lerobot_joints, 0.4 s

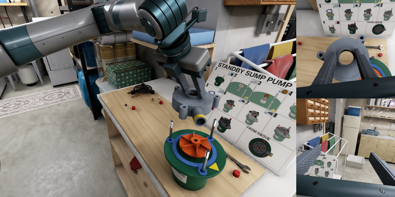R joints 46 74 8 142 -116 73 47, 521 -382 536, 98 18 -7, 18 -98 -3, 128. L joints 102 14 -86 109 -112 101 103, 635 2 271, 57 11 -82, 19 -98 0, 47. Torso joints 661. Base. Camera 298 -293 491, 44 74 -50, 86 -52 -1
{"right_j1.pos": 45.9, "right_j2.pos": 74.3, "right_j3.pos": 8.5, "right_j4.pos": 141.7, "right_j5.pos": -116.0, "right_j6.pos": 72.8, "right_j7.pos": 47.1, "right_grip.pos": 100, "left_j1.pos": 101.7, "left_j2.pos": 14.1, "left_j3.pos": -86.5, "left_j4.pos": 109.1, "left_j5.pos": -111.8, "left_j6.pos": 101.4, "left_j7.pos": 102.5, "left_grip.pos": 37, "t1.pos": 660.9, "forward.pos": 0.0, "left.pos": 0.0, "turn_left.pos": 0.0}

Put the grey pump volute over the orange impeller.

{"right_j1.pos": 46.6, "right_j2.pos": 74.5, "right_j3.pos": 7.7, "right_j4.pos": 141.7, "right_j5.pos": -116.0, "right_j6.pos": 72.6, "right_j7.pos": 47.3, "right_grip.pos": 100, "left_j1.pos": 114.6, "left_j2.pos": -6.5, "left_j3.pos": -98.9, "left_j4.pos": 90.6, "left_j5.pos": -89.9, "left_j6.pos": 105.0, "left_j7.pos": 135.3, "left_grip.pos": 29, "t1.pos": 660.6, "forward.pos": 0.0, "left.pos": -0.1, "turn_left.pos": 0.0}
